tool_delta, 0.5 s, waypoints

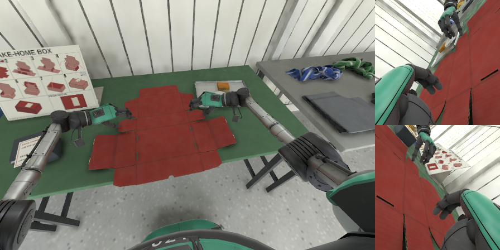R 58 512 521, -48 84 26, -87 -49 0, 62, tips 13 3 124, 24 80 125, 6 80 125, -10 40 66, -22 39 60. L -287 513 447, 32 84 43, -80 49 -35, 61, tips 14 -4 124, 24 -80 126, 6 -81 125, -10 -40 66, -22 -39 60. Base. Head -11 46. Camera 559, 1 77 64, 100 -2 0

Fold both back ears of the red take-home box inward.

R501520488498501500482t508530497i500500500m500500500r500500499l500500500 L499481488502501499483t508471497i500500500m500500500l500499500
